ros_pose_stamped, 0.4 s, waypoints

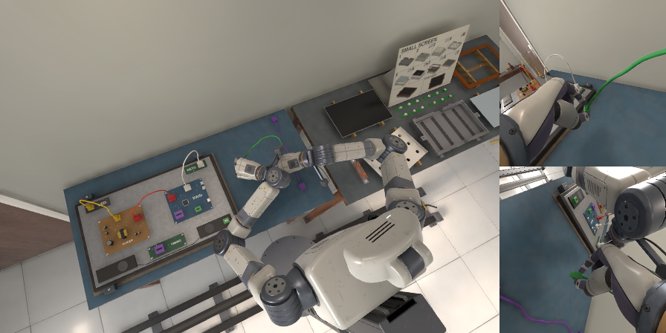R 460 -59 132, 42 -6 -90, 11 99 -2, 4, tips 16 33 124, 16 59 125, 7 45 63, -10 43 56, -22 42 51. L 556 81 122, 44 -2 -90, -61 -74 -29, 3, tips 14 -35 124, 19 -60 126, 7 -45 63, -10 -42 56, -22 -42 51. Base. Camera 198 294 1166, 29 -21 -93, -49 -87 4
right_pose: {position: {x: 0.4599, y: -0.0592, z: 0.1319}, orientation: {x: 0.050, y: 0.974, z: -0.022, w: 0.218}}
right_gripper: {position: 0.0042}
right_thumb: {thumb_x: 0.0157, thumb_y: 0.0329, thumb_z: 0.1241}
right_index: {index_x: 0.0157, index_y: 0.0594, index_z: 0.1250}
right_middle: {middle_x: 0.0066, middle_y: 0.0447, middle_z: 0.0631}
right_ring: {ring_x: -0.0105, ring_y: 0.0428, ring_z: 0.0557}
right_little: {little_x: -0.0220, little_y: 0.0416, little_z: 0.0508}
left_pose: {position: {x: 0.5557, y: 0.0813, z: 0.1220}, orientation: {x: -0.907, y: 0.355, z: -0.215, w: 0.073}}
left_gripper: {position: 0.0025}
left_thumb: {thumb_x: 0.0136, thumb_y: -0.0349, thumb_z: 0.1237}
left_index: {index_x: 0.0188, index_y: -0.0595, index_z: 0.1256}
left_middle: {middle_x: 0.0066, middle_y: -0.0454, middle_z: 0.0626}
left_ring: {ring_x: -0.0104, ring_y: -0.0422, ring_z: 0.0560}
left_little: {little_x: -0.0220, little_y: -0.0422, little_z: 0.0509}
base: {forward: 0.0000, left: 0.0000, turn_left: 0.000}

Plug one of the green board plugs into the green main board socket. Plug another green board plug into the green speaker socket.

right_pose: {position: {x: 0.4780, y: 0.0129, z: 0.1331}, orientation: {x: 0.064, y: 0.946, z: -0.010, w: 0.318}}
right_gripper: {position: 0.0000}
right_thumb: {thumb_x: 0.0157, thumb_y: 0.0419, thumb_z: 0.1221}
right_index: {index_x: 0.0170, index_y: 0.0517, index_z: 0.1231}
right_middle: {middle_x: 0.0066, middle_y: 0.0448, middle_z: 0.0631}
right_ring: {ring_x: -0.0107, ring_y: 0.0430, ring_z: 0.0554}
right_little: {little_x: -0.0215, little_y: 0.0416, little_z: 0.0507}
left_pose: {position: {x: 0.5065, y: 0.1760, z: 0.1159}, orientation: {x: -0.938, y: 0.216, z: -0.265, w: 0.050}}
left_gripper: {position: 0.0001}
left_thumb: {thumb_x: 0.0173, thumb_y: -0.0538, thumb_z: 0.1168}
left_index: {index_x: 0.0194, index_y: -0.0403, index_z: 0.1179}
left_middle: {middle_x: 0.0067, middle_y: -0.0446, middle_z: 0.0631}
left_ring: {ring_x: -0.0106, ring_y: -0.0424, ring_z: 0.0559}
left_little: {little_x: -0.0216, little_y: -0.0422, little_z: 0.0508}
base: {forward: 0.0000, left: 0.0002, turn_left: 0.000}
